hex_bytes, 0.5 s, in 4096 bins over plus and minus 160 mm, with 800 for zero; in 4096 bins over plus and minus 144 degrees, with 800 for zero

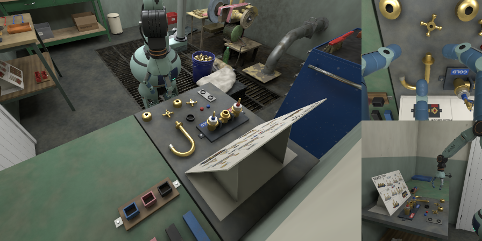R -78 431 586, 1 100 -1, 100 -1 9, 60, tips 0 -38 147, 33 19 147, -33 19 147. Base. Camera 600, 0 72 69, 100 0 0

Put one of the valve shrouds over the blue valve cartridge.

87F43BC768037FF7F893E800800800800800800800800800800800800
